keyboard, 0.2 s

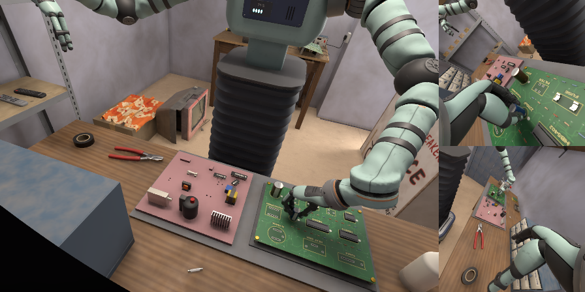R -400 204 648, 0 100 0, 66 0 -75, 81, tips 13 -10 103, 18 89 104, 3 90 105. L 247 468 345, 1 100 0, 87 -1 -50, 10, tips 13 -26 104, 20 -49 106, 5 -50 104. Camera 525, 7 62 78, 99 -11 0

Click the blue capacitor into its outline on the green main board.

L> a1 f1 x10
